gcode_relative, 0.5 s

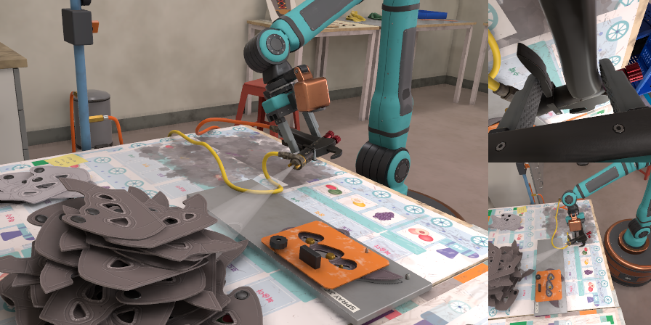R 592 -20 96, -2 51 -86, -93 30 20, 62. Base. Camera 1594 471 464, -78 -51 -36, -56 83 4

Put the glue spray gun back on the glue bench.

G91 G1 X-59.5 Y-61.6 Z-32.4 A-4.7 B-4.9 C9.5 S67.9
